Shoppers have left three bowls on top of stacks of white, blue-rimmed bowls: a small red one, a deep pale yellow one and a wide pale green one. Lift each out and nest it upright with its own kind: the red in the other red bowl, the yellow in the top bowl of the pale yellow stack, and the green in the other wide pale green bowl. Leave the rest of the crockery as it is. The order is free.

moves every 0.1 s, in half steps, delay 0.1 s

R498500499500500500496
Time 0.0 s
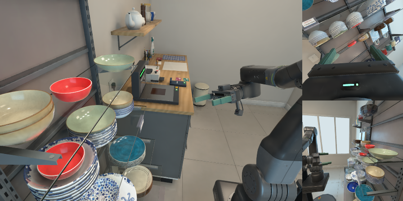C530 R553581392406510466527459413110e602521335

R493500497504498500500
R484502496512496498487
R473506493519496497500
R461508490528494496485
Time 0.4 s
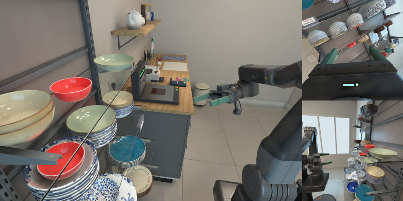C530 R551582392407513465528464411097e602521334

R453510487532490496500
R452510486534490497490
R451510488536490496500
R451510488536490496491
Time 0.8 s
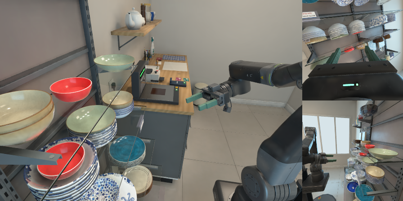C530 R541584390410524464533484407077e603521331

R450510490536490496500
R450510490536490496490
R450510490535490495500
R450510490535492495490
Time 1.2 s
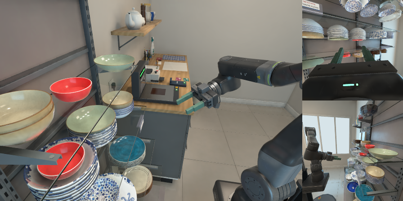C530 R530586388414537465541508409058e605521328

R450510490536492496500
R450510490536490496491
R452510491535490495500
R451510493535490495490
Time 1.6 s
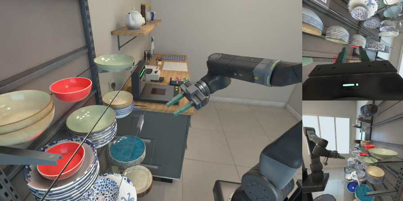C530 R519588386418549470548529417039e608522328

R451508493536490498500
R451508493536490498491
R452510491536490496500
R449510492535492495494
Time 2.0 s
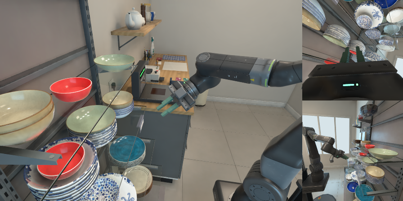C530 R509590385422559478555548432020e610522330

R451508493535492495500
R451508493536490496500
R451508493536490498500
R450508494536490498500
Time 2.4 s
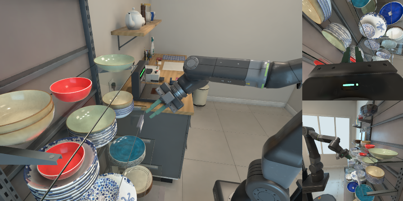C530 R498592383426566489562561451014e610521333

R450508494536490496500
R451508493535490495500
R453506493534490497500
R455506494534492497500
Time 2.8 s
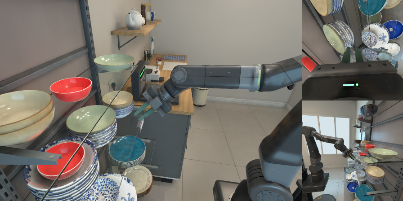C530 R487594382429570501568569473014e605521337

R463504495527492498500
R474504496518494499500
R486502498511498500500
hold
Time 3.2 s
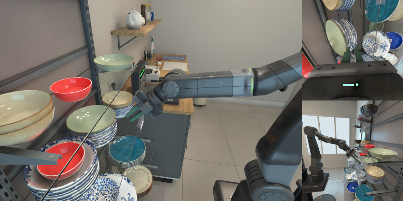C530 R480595382430571510570571489014e600521339

hold
R503500499500500500500
hold
R497500501
R481504503
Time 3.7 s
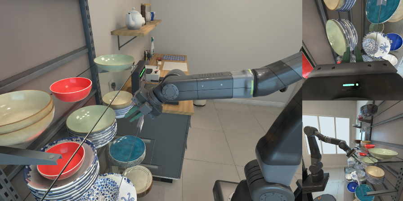C530 R480595382430571511570571489014e600521339

R462508504
R444514505
R439518507
R449520507
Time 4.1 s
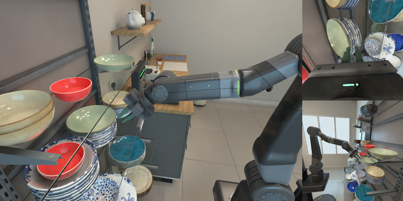C530 R471597383430571511570571489014e592521341

R464520504
R477518503
R484514502
R493508501
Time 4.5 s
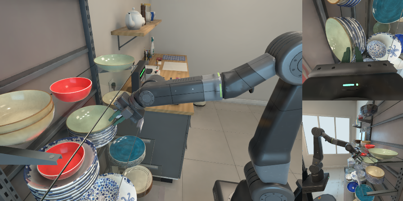C530 R463602384430571511570571489014e582523343

hold
hold
R500502500500500500486
hold
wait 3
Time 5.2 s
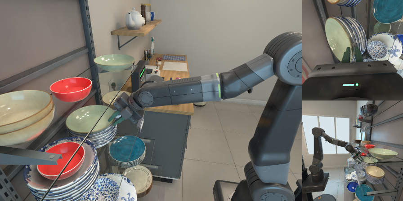C530 R463602384430570511570571489014e581523343

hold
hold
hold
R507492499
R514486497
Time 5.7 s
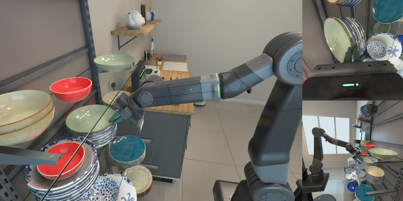C530 R463602384431571511570570489006e581523343

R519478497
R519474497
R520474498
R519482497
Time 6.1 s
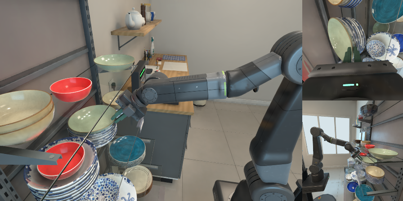C530 R466598384430571511570571489007e585522342

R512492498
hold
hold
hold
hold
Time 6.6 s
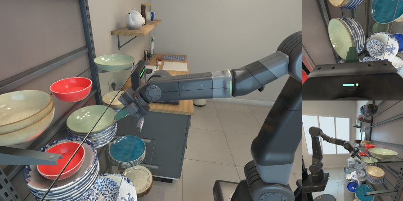C530 R468597383430571511570571489000e588522342

R503498499500500500513
hold
hold
R500500500
R500502500
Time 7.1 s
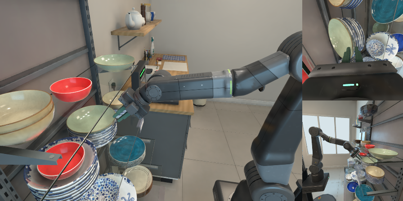C530 R468597383430571511570571489013e588522342

R493508501499500497500
R488516504498500495500
R483520504500500496500
R486518503500500496500
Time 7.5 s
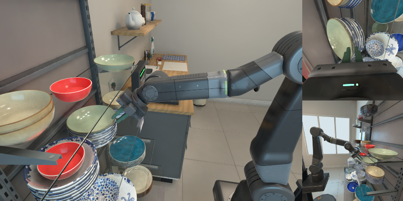C530 R466599384432572510571569489013e585522342

R487514501
R489514500500500500500
R494508500
hold
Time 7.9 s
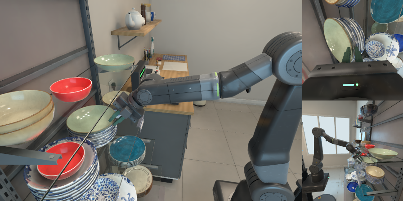C530 R463602384433573510572568489013e581523343

hold
R500502500500500500487
hold
hold
hold
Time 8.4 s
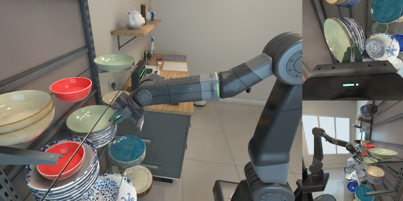C530 R463602384433573510572568489005e580523343

R500498500
R504494500
R510490498
R514486497
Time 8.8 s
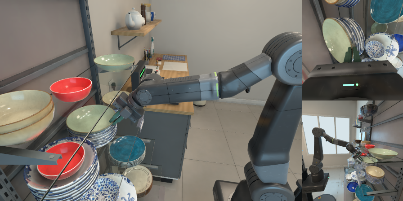C530 R463602384433574510573567489005e581523343

R514482497
hold
hold
hold
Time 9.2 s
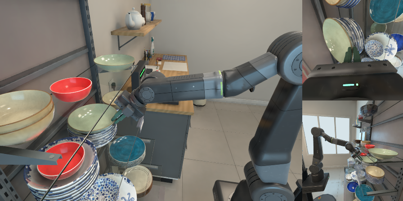C530 R465600384433574510573567489005e583523343

R504492500
R509486499500500504500
R512482498
R512480496
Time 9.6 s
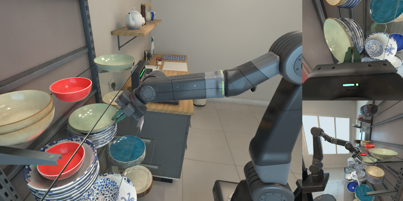C530 R466599384433574510573568489006e584522343

R512480496502500505500
R512484498501500507500
R507490499
hold
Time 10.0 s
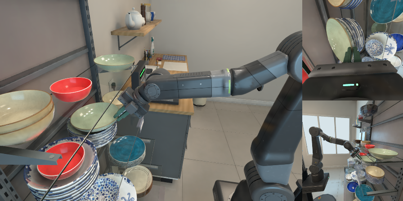C530 R468596383432572510571569489007e588522342

hold
hold
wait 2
R503494499
R504494500
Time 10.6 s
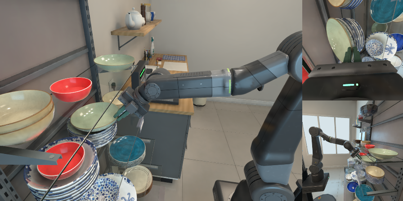C530 R468596383432572510571569489007e588522342

hold
R503496499
hold
hold
R498500499499500502500
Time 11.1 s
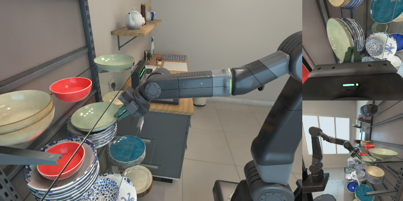C530 R468596383432572510571569489007e588522342

R496506500500500500500
R496508500501500498500
R496506498499500497500
R496504498499500497500
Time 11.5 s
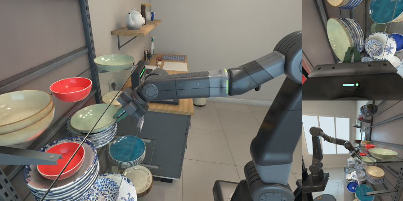C530 R467597384433574510573568489007e586522342

R498504499
hold
hold
hold
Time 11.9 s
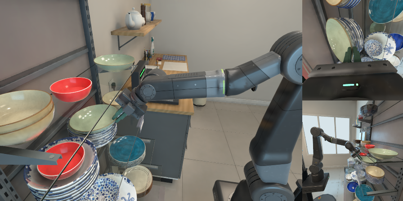C530 R466599384434575510574566488006e585522342

R503498499501500498511
hold
hold
hold
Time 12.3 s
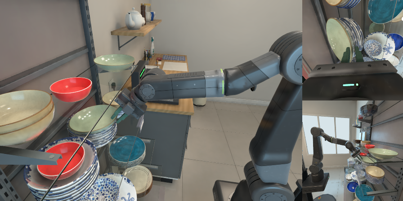C530 R466598384435576510575565488017e584522342

hold
hold
hold
R497504501499500502493
R495508502
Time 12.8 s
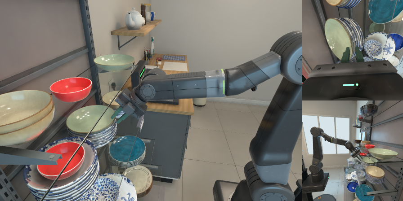C530 R466598384435575510574566489017e584522342

R491512501500500500500
R489512500
R488514502
R490512502
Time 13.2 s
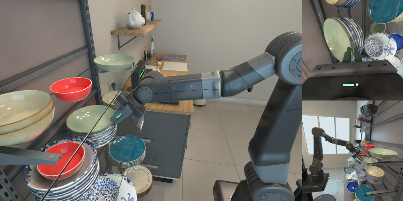C530 R464601384435575510574566489010e582523343

R496506500
hold
R501502498500500500490
hold
hold
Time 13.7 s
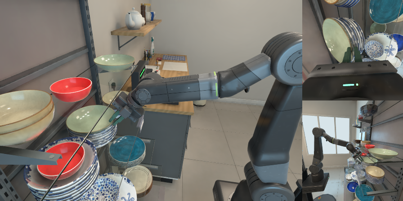C530 R463602384435575510574566489010e580523343

hold
hold
hold
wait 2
R503496499
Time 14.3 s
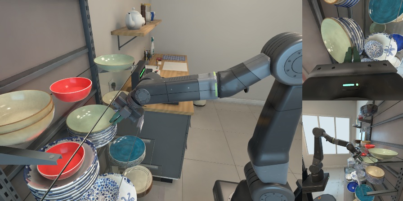C530 R463603384435576510575565489005e580523343

R507492499
R510484498500500504500
R513478499501500507500
R518474499501500509500
R519476497501500509500
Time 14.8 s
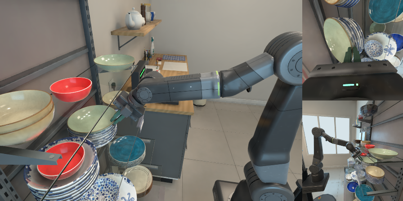C530 R465601384435575510574566489006e582523343

R516478498501500507500
R512480496501500507500
R507488499
hold
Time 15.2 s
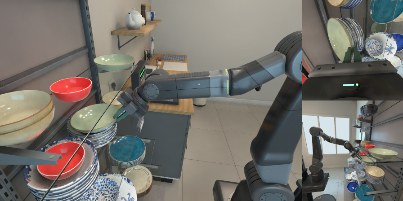C530 R468597384432572510572569489007e587522342

R502496501
hold
R503494499
R507494499
R512494498500500500500
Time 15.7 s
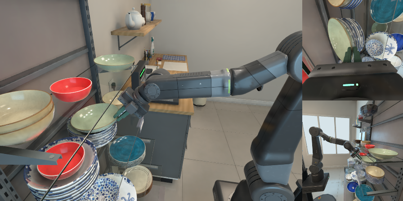C530 R468596384432572510571569489007e588522342

R516492498499500497500
R520488498500500496500
R523488497500500496500
R523488497
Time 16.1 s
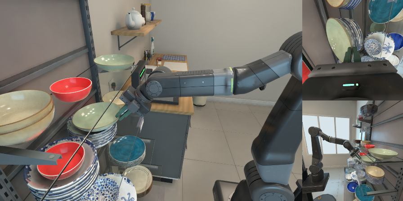C530 R471595383434574510573567489006e590522341

R521488496
R521488496
R520490498
R519492497
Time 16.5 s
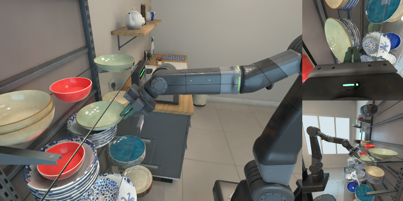C530 R475593382435575510574566489006e594521340

R516496498
R512498498
hold
hold
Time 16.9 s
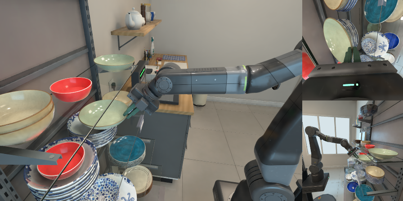C530 R478593382435575510574566489005e597521340

R501496498500500500500
hold
hold
R505500498
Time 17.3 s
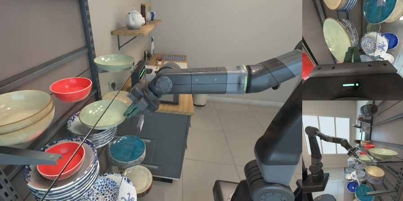C530 R478593382435576510575565489005e597521340

R509502499
R509502499
R507504499500500500510
R503502497500500500507
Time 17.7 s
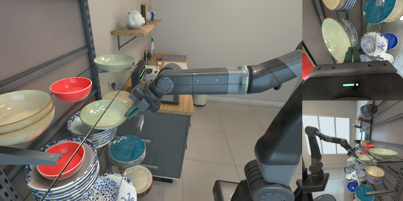C530 R479593382435576510575566489005e597521339

R501500498
hold
hold
hold
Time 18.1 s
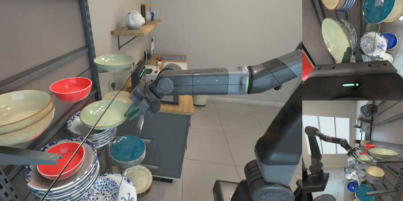C530 R479594382435576510575565489012e597521339

hold
R500504500
R496506500
R494508500
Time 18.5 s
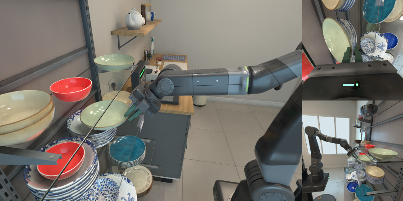C530 R479594382435576510575566489012e597521339

R496506500
R497504501
R500502500
hold
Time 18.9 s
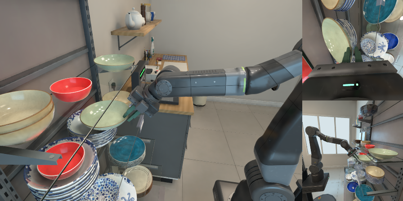C530 R478595382435575510575566489012e596521340

R503500499500500500488
hold
hold
hold
hold
